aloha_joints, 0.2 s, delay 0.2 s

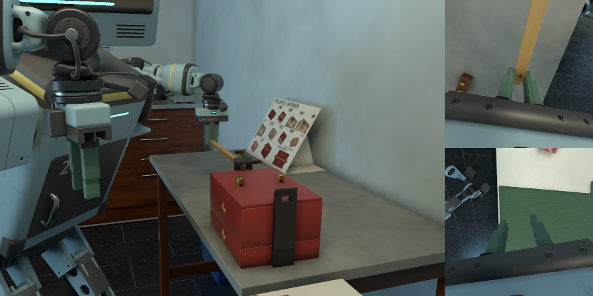R joints 6 124 36 116 122 -85 -20, 411 -336 291, 1 0 -100, 88 -48 1, 41. L joints 100 135 -76 128 101 -83 -56, 163 568 165, 1 -2 -100, -76 -65 1, 17. Torso joints 401. Base. Camera 836 -780 479, -41 88 -22, 91 43 1
[1.738, 2.359, -1.335, 2.232, 1.767, -1.447, -0.972, 0.16, 0.098, 2.157, 0.625, 2.021, 2.128, -1.477, -0.355, 0.37, 0.401, 0.000, 0.000, 0.000]

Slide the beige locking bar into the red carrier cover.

[1.735, 2.352, -1.334, 2.241, 1.767, -1.442, -0.957, 0.00, 0.098, 2.157, 0.625, 2.020, 2.128, -1.477, -0.355, 0.37, 0.402, 0.000, 0.000, 0.000]
